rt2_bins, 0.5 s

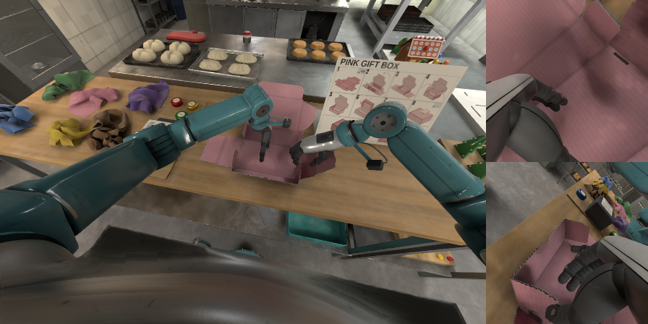R 442 -124 112, 7 0 -100, 3 100 0, 31, tips 15 24 125, 21 70 125, 4 70 125. L 506 7 51, -43 -10 -90, -90 8 43, 96, tips 15 12 123, 21 -104 125, 4 -106 125. Base. Camera 124 14 542, 54 11 -83, 19 -98 0

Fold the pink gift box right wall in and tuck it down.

0 127 129 115 128 128 128 197 128 133 128 128 124 128 128 124 128 128 129 118 128 128 128 0 128 128 128 128 128 128 128 128 128 128 128 128
